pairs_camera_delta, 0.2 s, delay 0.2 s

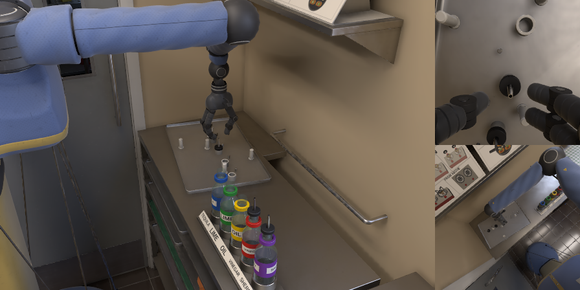R 8 -53 1716, 1 87 50, -91 22 -36, 42, tips 0 -33 177, 15 32 178, -15 32 178. Base. Camera 919, 0 -86 -50

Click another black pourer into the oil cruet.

position x=-1 y=+27 z=+16 rotation rx=+0.0 ry=-0.5 rz=-0.2 grip=+1 thumb thumb_x=+0 thumb_y=+0 thumb_z=+0 index index_x=+0 index_y=+0 index_z=+0 middle middle_x=+0 middle_y=+0 middle_z=+0 | base forward=+0 left=+0 turn_left=+0.0
